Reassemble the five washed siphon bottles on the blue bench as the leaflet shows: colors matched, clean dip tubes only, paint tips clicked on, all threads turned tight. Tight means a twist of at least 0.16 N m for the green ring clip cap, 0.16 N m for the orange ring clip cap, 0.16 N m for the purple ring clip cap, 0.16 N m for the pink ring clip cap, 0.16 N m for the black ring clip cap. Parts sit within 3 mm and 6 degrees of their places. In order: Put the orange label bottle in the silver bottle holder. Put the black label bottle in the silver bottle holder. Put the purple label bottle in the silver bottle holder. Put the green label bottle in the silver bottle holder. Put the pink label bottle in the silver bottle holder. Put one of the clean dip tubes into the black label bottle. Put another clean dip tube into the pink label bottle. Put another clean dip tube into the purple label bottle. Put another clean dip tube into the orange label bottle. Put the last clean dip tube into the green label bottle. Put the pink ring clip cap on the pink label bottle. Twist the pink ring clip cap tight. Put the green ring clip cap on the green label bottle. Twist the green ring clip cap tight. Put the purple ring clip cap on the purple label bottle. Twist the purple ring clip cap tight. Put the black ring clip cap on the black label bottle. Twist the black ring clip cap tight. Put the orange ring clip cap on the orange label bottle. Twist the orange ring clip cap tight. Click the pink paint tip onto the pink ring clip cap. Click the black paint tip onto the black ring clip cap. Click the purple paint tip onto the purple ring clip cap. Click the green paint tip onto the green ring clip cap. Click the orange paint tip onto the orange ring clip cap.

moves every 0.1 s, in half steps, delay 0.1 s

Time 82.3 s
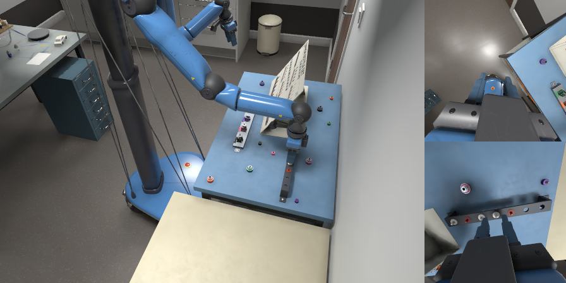C545 R569735458500600501469500405029e494665485 L521712650522597511544500410041e441686611

hold
hold
R500514500
R498526499
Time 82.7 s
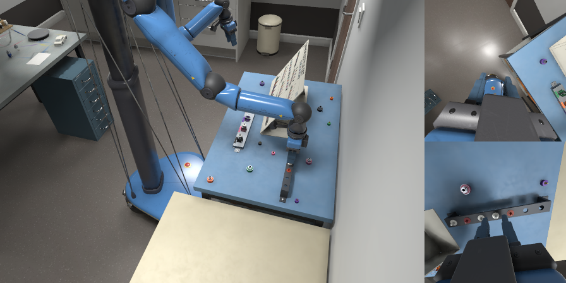C545 R569736458500600500469500405029e495664485 L521712650522597511544500410041e441686611

R498526499
R500520500
R500512500
hold
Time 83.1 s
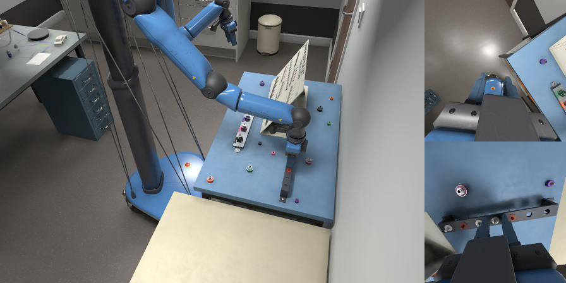C545 R569741458500600500469500405029e496663484 L521712650522597511544500410041e441686611

hold
R500498500500500500470
hold
hold
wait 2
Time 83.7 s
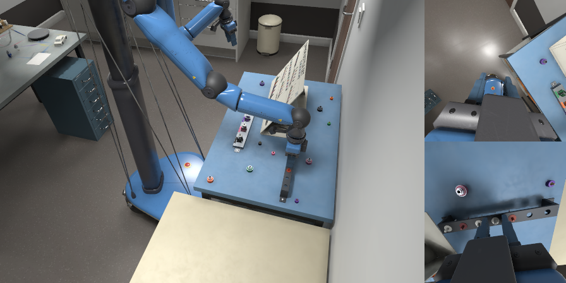C545 R569741458500600500469500405026e496663484 L521712650522597511544500410041e441686611

hold
hold
hold
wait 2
R500476500
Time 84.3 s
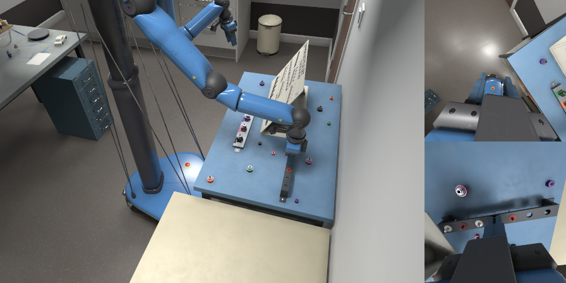C545 R569741458500600500469500405004e496663484 L521712650522597511544500410041e441686611

R499452502
R496444505
R493448512
R481462539
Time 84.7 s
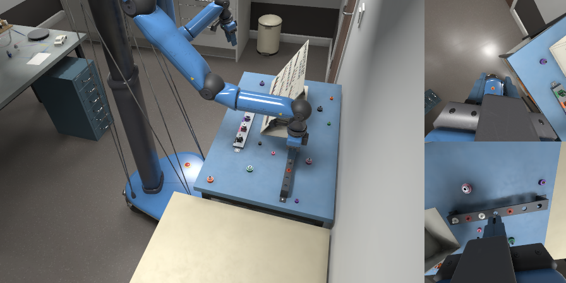C545 R569731459500600500469500405004e494665485 L521712650522597511544500410041e441686611

R467480569
R458492590
R455498597
R454502599500500500500
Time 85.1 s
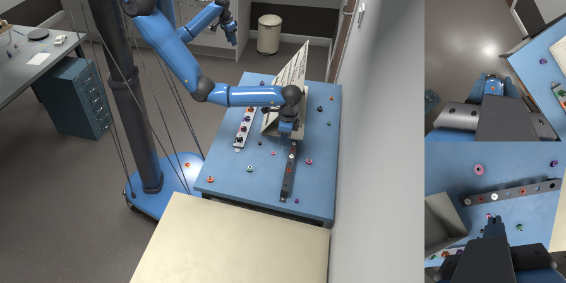C545 R561727474500600500469500405004e485672492 L521712650522597511544500410041e441686611

R452502600
R454502599
R455502597
R454502599
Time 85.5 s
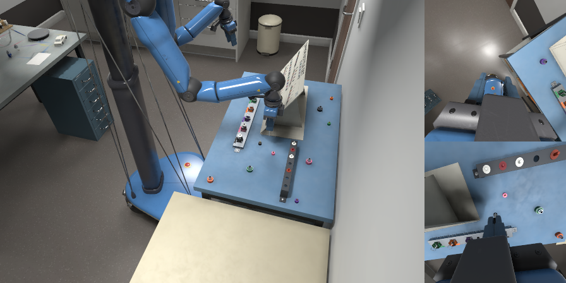C545 R550727499501600499469500405004e470680503 L521712650522597511544500410041e441686611

R455502600
R455502600
R455502597
R458504590
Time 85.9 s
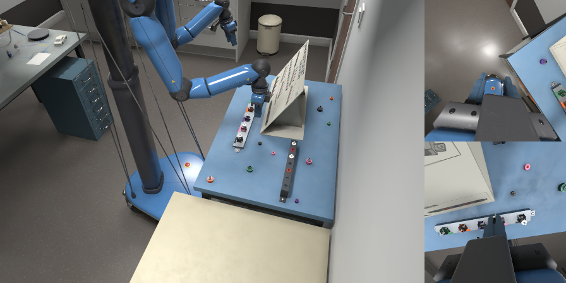C545 R539727521501600499469500405004e461683508 L521712650522597511544500410041e441686611

R463508578
R473512555
R485514534
R495510516
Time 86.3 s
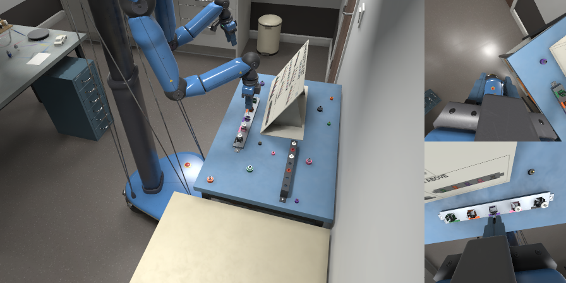C545 R533729533500600499469500405004e458684510 L521712650522597511544500410041e441686611

hold
hold
hold
R500514500
R500528500
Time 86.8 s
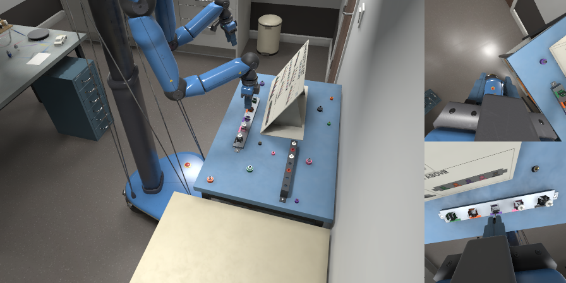C545 R533730534500600500469500405004e457684510 L521712650522597511544500410041e441686611

R500534500
R500534500
R498532499
R498526499
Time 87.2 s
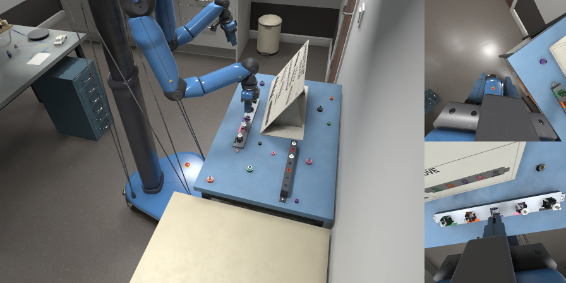C545 R533737534500600500469500405004e457684510 L521712650522597511544500410041e441686611

R500514500
hold
hold
R500500500500500500513
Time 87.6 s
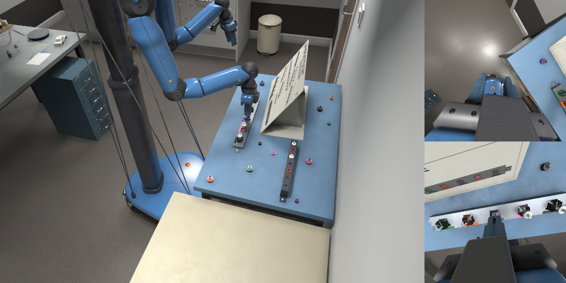C545 R533741534500600500469500405004e457684510 L521712650523597511544500410041e441686611

hold
hold
hold
hold
hold
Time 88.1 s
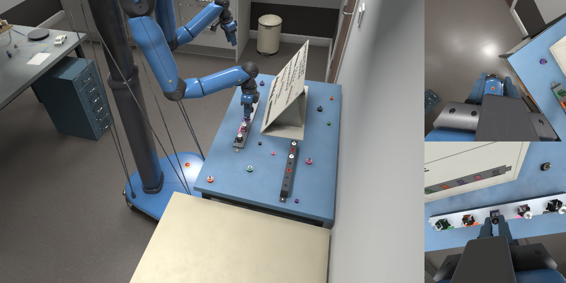C545 R533741534500600500469500405017e457684510 L521712650522597511544500410041e441686611

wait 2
R498480499500500500513
R499464492
R503466464
R504476434
